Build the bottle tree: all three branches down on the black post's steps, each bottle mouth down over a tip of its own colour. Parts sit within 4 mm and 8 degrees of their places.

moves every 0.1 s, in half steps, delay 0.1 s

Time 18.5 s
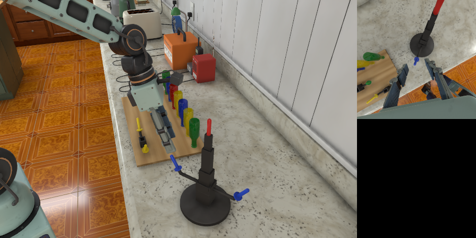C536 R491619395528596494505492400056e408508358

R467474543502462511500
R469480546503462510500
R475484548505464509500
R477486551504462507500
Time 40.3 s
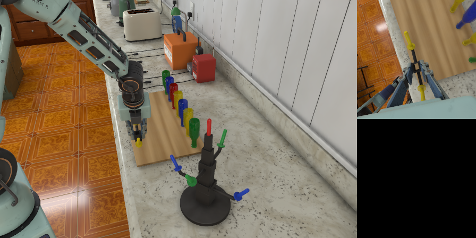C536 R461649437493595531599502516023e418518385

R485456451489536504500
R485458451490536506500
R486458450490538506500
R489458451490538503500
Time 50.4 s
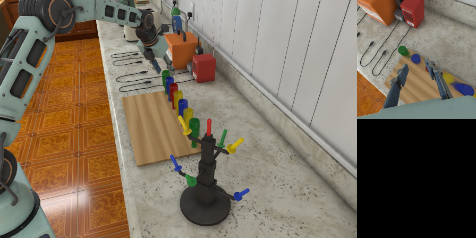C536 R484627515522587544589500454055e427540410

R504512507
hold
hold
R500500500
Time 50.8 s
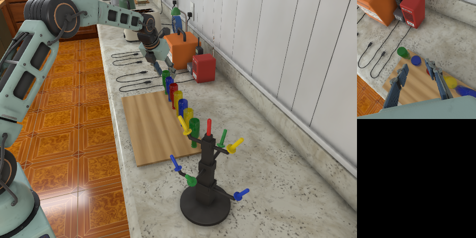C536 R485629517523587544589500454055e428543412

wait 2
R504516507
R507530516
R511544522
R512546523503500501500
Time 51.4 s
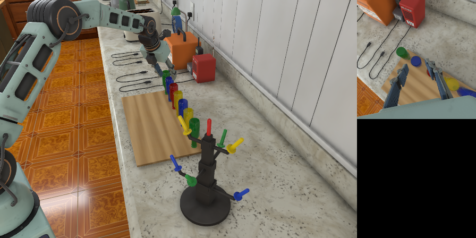C536 R486633518523587544589500454055e429546414

R510540520
R508526514
R504512507
hold
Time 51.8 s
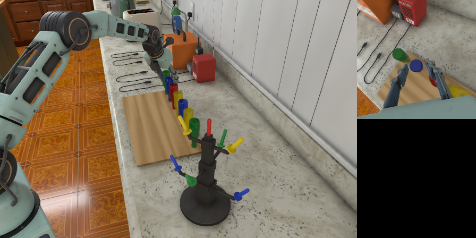C536 R488641522522587545589501454055e432553418

hold
R500500500
R500500500500500500478
hold
hold
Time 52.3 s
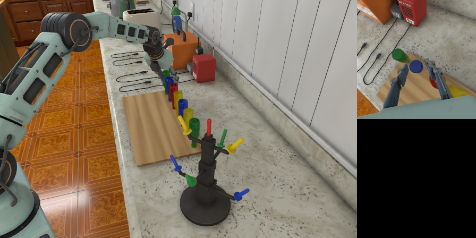C536 R488642523522587545589501454054e432553418

hold
hold
hold
R500496500
R501480502
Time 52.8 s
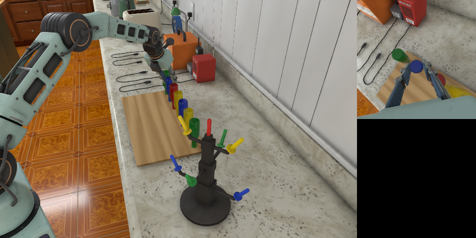C536 R488641523522587545589501454037e432553418

R503458501
R505430497
R512410493
R525398487
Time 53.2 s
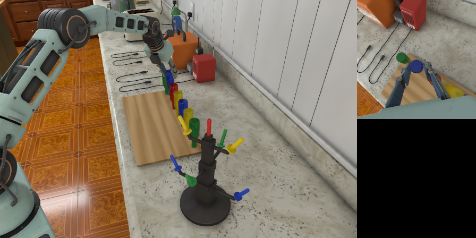C536 R489630522522586545589501454037e431551417

R541404478
R554410470
R562420463
R568426455
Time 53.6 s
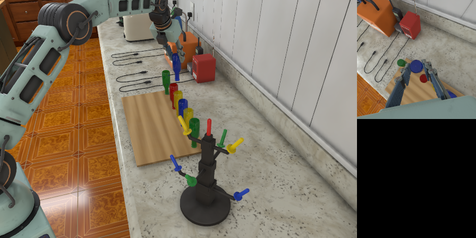C536 R498610517522587545589501454037e434547412

R572436448
R574442440
R573452435499500498500
R571456432
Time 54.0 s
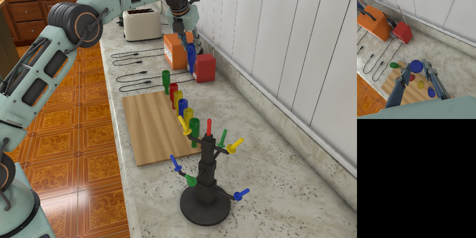C536 R514596505522586545589501454037e442546406

R571462428
R570468421501504502500
R567472416500508504500
R562476412501512509500
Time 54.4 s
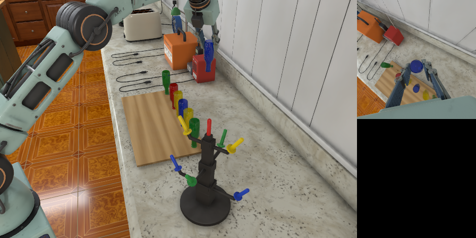C536 R530588486522587545588502452037e451544396

R559480411502516511500
R557484408501522513500
R553488406501524513500
R549494403502524515500
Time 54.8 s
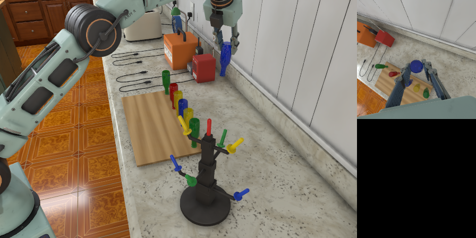C536 R543584466521588543579511439037e458544388

R544496402500526516500
R540498399499526514500
R537504399499526514500
R534504396502524515500
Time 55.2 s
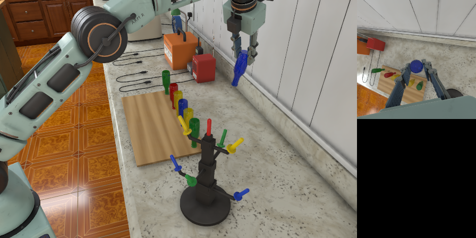C536 R551584447518590540566519427037e462543381

R533508394502526515500
R526510396499526514500
R523512393498526513500
R518514394499526514500
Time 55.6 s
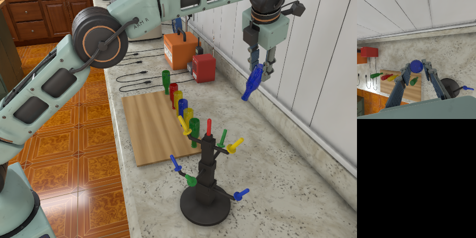C536 R558586421516591537546527415037e465541369

R514518391499526514500
R512522395499524514500
R506522396498526513500
R503526396498526513500
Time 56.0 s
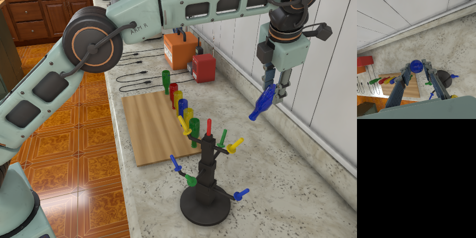C536 R560590401513593535529530409037e465539362

R499526393498526513500
R499530396498522513500
R494534396499520510500
R488538398500516507500e490488471
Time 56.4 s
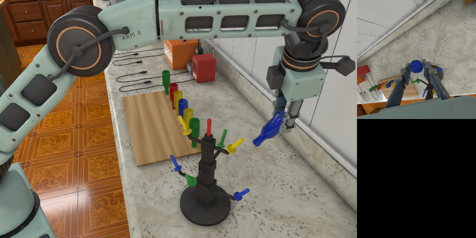C536 R560597375511594532507532405037e464536352

R484538403499512505500
R481540418498508504500
R479542433
R480536458
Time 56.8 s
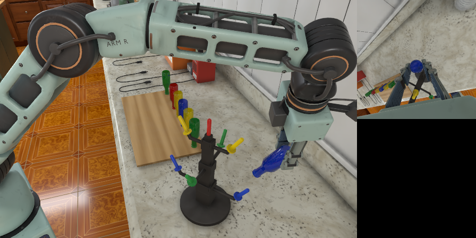C536 R556605359510594531500531405037e462534347

R483526480
R491516493
hold
R500500500
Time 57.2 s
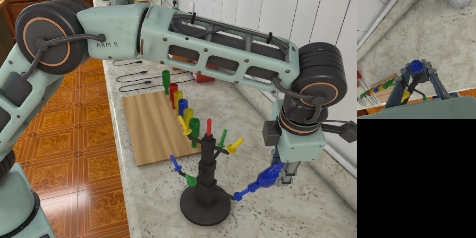C536 R553610354510595531500531405037e460532345

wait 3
R498508504501502502500
R492518507
R491522508
R488522507
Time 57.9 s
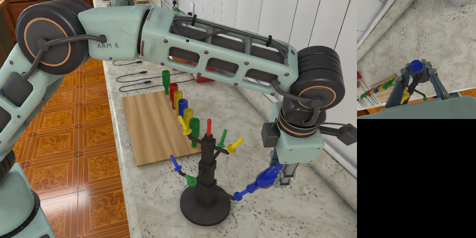C536 R553612355510595531499531405037e460532346

R485530509
R480538514
R482536513
R486528508
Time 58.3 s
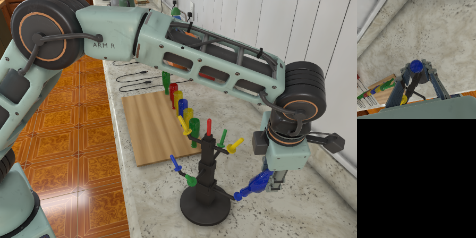C536 R549619357510595531498531405037e458530347

R493514504
hold
hold
hold
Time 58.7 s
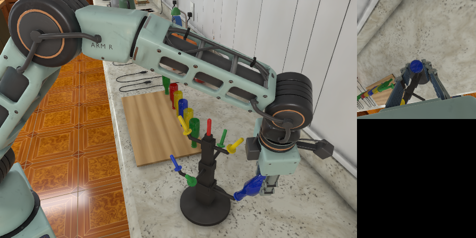C536 R548622359510595531499531405037e457530347

R500500500500500500518
hold
hold
hold
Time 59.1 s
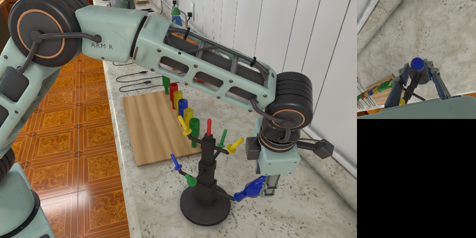C536 R548622359510595531499531405052e457530347

R501496497
R503478493
R507458491500498500500
R511436510499494498500
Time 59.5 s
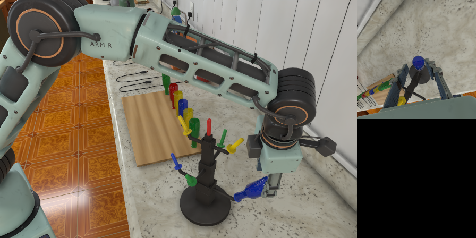C536 R548618357510595531499531405055e457529347

R514426536498488497500
R510436571498482492500
R500456591497478490500
R492470605497474490500
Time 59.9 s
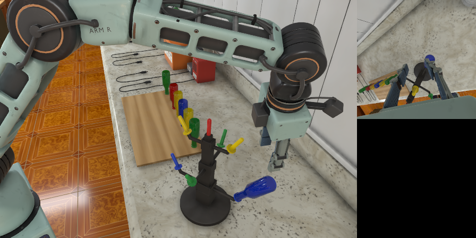C536 R550606368510595531510530405055e456529349

R486482606497474490500
R481492605497474490500
R475496606497474490500
R471500603497474490500
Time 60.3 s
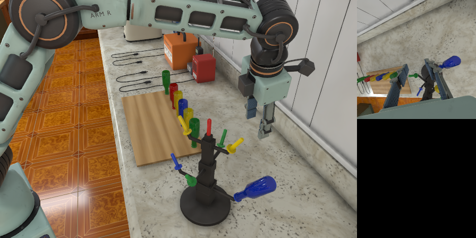C536 R547602391511595530530525408055e453527357

R465504602497474490500
R462508600497474490500
R457512600497474490500
R453514598497474490500
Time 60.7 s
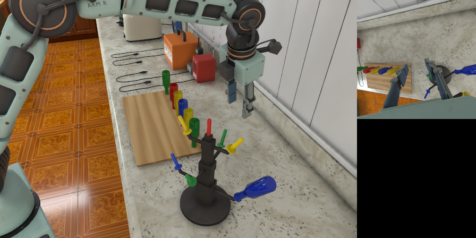C536 R539603413512595529549519415055e449525364

R451516594497474490500
R448520592495474491500
R445522588495474491500
R441526589497474490500
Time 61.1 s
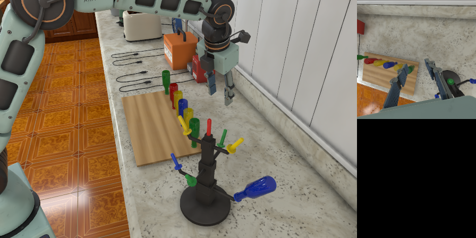C536 R527608435513595528568512428055e443524373

R440526587497474490500
R438528583496474493500
R435534583496474493500
R436538576498478492500
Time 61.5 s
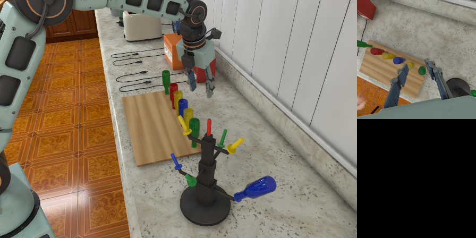C536 R516613452514595527580506440055e440524378

R437540570498484492500
R444542562498488497500
R456544552499492498500
R473540532
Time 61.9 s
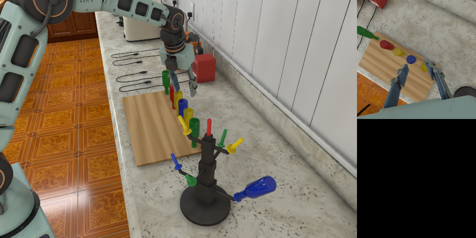C536 R503622466515595527587501450055e437526385

R486532520
R496518509
hold
hold
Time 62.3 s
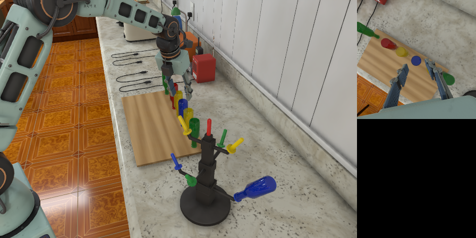C536 R500628470515595527587500450055e437528389

hold
hold
hold
R502516503
R505534509
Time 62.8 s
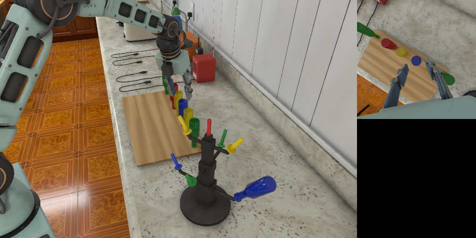C536 R500629470515595527587501450055e438528389

R508550514
R507552516
R505544513
R505530509
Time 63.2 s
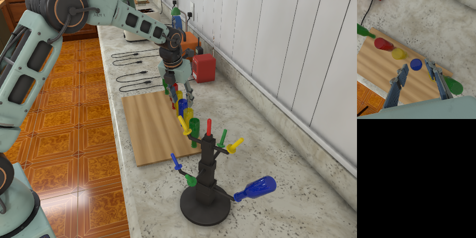C536 R502639474515595527587501450055e441534393

R502514503
hold
hold
R500500500
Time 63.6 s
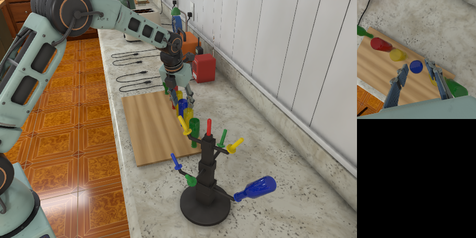C536 R502641474515595527587501450055e442535394

R500500500500500500478
hold
R500500500
hold
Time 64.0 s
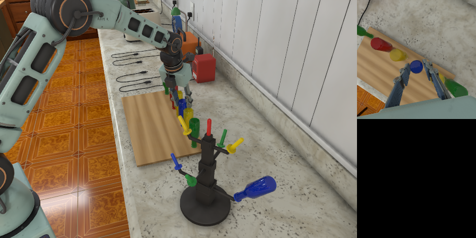C536 R502641474515595527587501450037e442534394

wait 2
R500498500
R500482500
R502460499
R502432499499498498500
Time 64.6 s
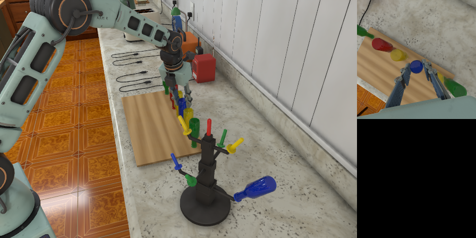C536 R502639474515595527587501450037e442534394

R502412499496494498500
R502400496494486494500
R507396491490480492500
R509396483489476490500
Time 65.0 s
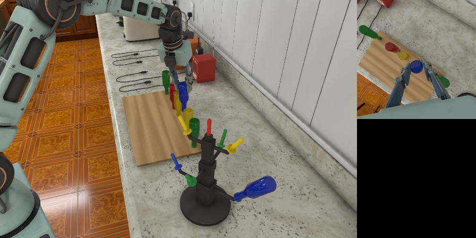C536 R503619473516595526590496457037e438529390

R509398476487474489500
R505406457487474489500
R496420439487474489500
R487440419487474489500
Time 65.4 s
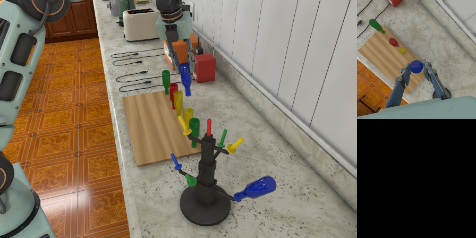C536 R504596464520596520596485479037e433523383

R479462406485474490500
R469484402486474492500
R464498400484474493500
R460508401484474493500
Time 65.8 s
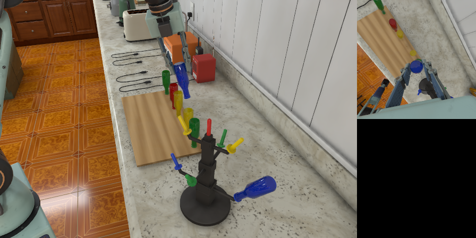C536 R498591446523596515597477497037e425515373

R459514403484476493500
R457520404483474494500
R458524406483474494500
R459532408484476496500
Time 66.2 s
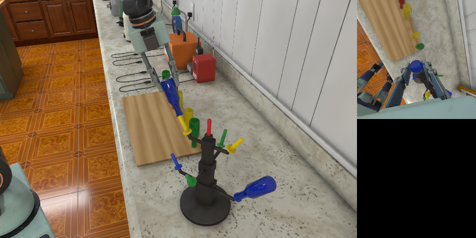C536 R489595425526596509594472519037e412509359

R463536410486480497500
R472538421490486499500
R479540438495492499500
R492536458496496500500
